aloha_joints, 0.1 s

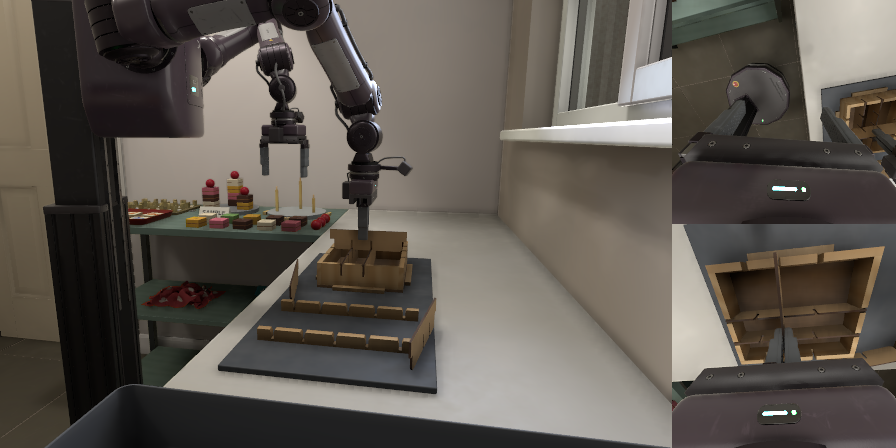R joints 100 19 -125 90 -58 10 -3, 494 -94 93, 0 1 -100, -28 -96 0, 2. L joints 132 38 -130 139 -59 13 -120, 321 151 210, -1 0 -100, 84 -54 0, 110. Torso joints 739. Base. Camera 345 -1030 301, 9 98 -19, 100 -9 0
[2.297, 0.667, -2.271, 2.426, -1.027, 0.219, -2.097, 1.00, 1.751, 0.332, -2.174, 1.574, -1.020, 0.170, -0.046, 0.02, 0.739, 0.000, 0.000, 0.000]

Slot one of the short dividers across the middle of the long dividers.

[2.297, 0.667, -2.271, 2.426, -1.027, 0.219, -2.097, 1.00, 1.738, 0.328, -2.178, 1.564, -1.013, 0.162, -0.048, 0.00, 0.739, 0.000, 0.000, 0.000]
